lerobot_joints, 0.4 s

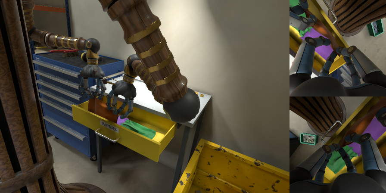R joints 49 36 -110 114 52 -96 62, 354 16 875, -29 13 -95, 94 21 -26, 0, tips 0 -2 178, 45 0 179, 0 17 176, -45 0 179. L joints 86 56 -131 134 53 -84 82, 316 191 910, -16 -20 -97, -91 -34 23, 0, tips 0 5 176, 45 0 179, 0 -14 176, -45 0 179. Torso joints 510. Base. Camera -140 -637 1342, 67 62 -41, 70 -71 8
{"right_j1.pos": 49.0, "right_j2.pos": 35.9, "right_j3.pos": -109.8, "right_j4.pos": 113.8, "right_j5.pos": 52.5, "right_j6.pos": -96.2, "right_j7.pos": 61.6, "right_grip.pos": 0, "right_thumb_x.pos": 0.0, "right_thumb_y.pos": -2.2, "right_thumb_z.pos": 178.1, "right_index_x.pos": 44.7, "right_index_y.pos": 0.0, "right_index_z.pos": 178.9, "right_middle_x.pos": -0.2, "right_middle_y.pos": 17.1, "right_middle_z.pos": 175.6, "right_ring_x.pos": -44.5, "right_ring_y.pos": -0.1, "right_ring_z.pos": 178.9, "left_j1.pos": 86.0, "left_j2.pos": 56.3, "left_j3.pos": -130.7, "left_j4.pos": 134.2, "left_j5.pos": 53.0, "left_j6.pos": -84.3, "left_j7.pos": 81.9, "left_grip.pos": 0, "left_thumb_x.pos": 0.0, "left_thumb_y.pos": 5.1, "left_thumb_z.pos": 176.0, "left_index_x.pos": 44.9, "left_index_y.pos": -0.2, "left_index_z.pos": 179.2, "left_middle_x.pos": 0.4, "left_middle_y.pos": -13.7, "left_middle_z.pos": 175.8, "left_ring_x.pos": -44.6, "left_ring_y.pos": 0.1, "left_ring_z.pos": 178.9, "t1.pos": 510.5, "forward.pos": 0.0, "left.pos": 0.0, "turn_left.pos": 0.0}

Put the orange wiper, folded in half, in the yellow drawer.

{"right_j1.pos": 49.0, "right_j2.pos": 35.6, "right_j3.pos": -110.3, "right_j4.pos": 112.3, "right_j5.pos": 52.0, "right_j6.pos": -95.0, "right_j7.pos": 60.7, "right_grip.pos": 0, "right_thumb_x.pos": 0.0, "right_thumb_y.pos": 21.1, "right_thumb_z.pos": 160.6, "right_index_x.pos": 44.8, "right_index_y.pos": 0.1, "right_index_z.pos": 178.9, "right_middle_x.pos": 0.0, "right_middle_y.pos": -11.5, "right_middle_z.pos": 156.4, "right_ring_x.pos": -44.6, "right_ring_y.pos": -0.1, "right_ring_z.pos": 178.8, "left_j1.pos": 85.6, "left_j2.pos": 55.8, "left_j3.pos": -131.4, "left_j4.pos": 132.7, "left_j5.pos": 52.0, "left_j6.pos": -83.6, "left_j7.pos": 81.6, "left_grip.pos": 0, "left_thumb_x.pos": 0.0, "left_thumb_y.pos": -13.9, "left_thumb_z.pos": 161.9, "left_index_x.pos": 44.5, "left_index_y.pos": 0.0, "left_index_z.pos": 179.1, "left_middle_x.pos": 0.3, "left_middle_y.pos": 14.9, "left_middle_z.pos": 155.0, "left_ring_x.pos": -45.0, "left_ring_y.pos": 0.1, "left_ring_z.pos": 179.5, "t1.pos": 510.5, "forward.pos": 0.0, "left.pos": 0.0, "turn_left.pos": 0.0}
